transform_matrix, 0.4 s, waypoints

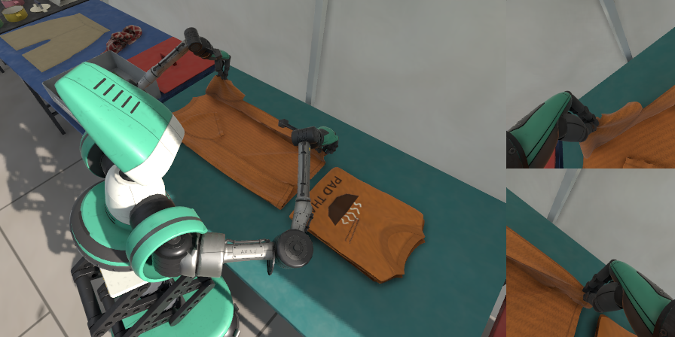R 705 -104 74, 17 3 -99, 96 21 17, 0, tips 15 40 124, 22 51 126, 5 50 126, -12 47 122, -27 49 109. L 598 370 169, -1 1 -100, -97 -23 1, 0, tips 13 -44 124, 22 -48 125, 5 -52 126, -13 -47 122, -28 -49 109. Base. Camera 103 -615 902, 33 54 -77, 82 -57 -5
right matrix: -0.213 0.962 0.169 0.705 0.977 0.210 0.033 -0.104 -0.004 0.172 -0.985 0.074; gripper: 0.000; thumb: 0.015 0.040 0.124; index: 0.022 0.051 0.126; middle: 0.005 0.050 0.126; ring: -0.012 0.047 0.122; little: -0.027 0.049 0.109
left matrix: 0.231 -0.973 -0.009 0.598 -0.973 -0.231 0.005 0.370 -0.007 0.008 -1.000 0.169; gripper: 0.000; thumb: 0.013 -0.044 0.124; index: 0.022 -0.048 0.125; middle: 0.005 -0.052 0.126; ring: -0.013 -0.047 0.122; little: -0.028 -0.049 0.109
base: 0.000 0.000 0.000

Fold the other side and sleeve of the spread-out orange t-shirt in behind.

right matrix: -0.213 0.963 0.162 0.713 0.977 0.211 0.033 -0.128 -0.002 0.166 -0.986 0.074; thumb: 0.021 0.083 0.098; index: 0.018 0.023 0.111; middle: 0.005 0.037 0.118; ring: -0.012 0.048 0.122
left matrix: 0.228 -0.974 0.000 0.623 -0.974 -0.228 0.008 0.353 -0.008 -0.001 -1.000 0.169; thumb: 0.021 -0.084 0.097; index: 0.018 -0.023 0.111; middle: 0.005 -0.037 0.118
base: -0.009 -0.004 0.031
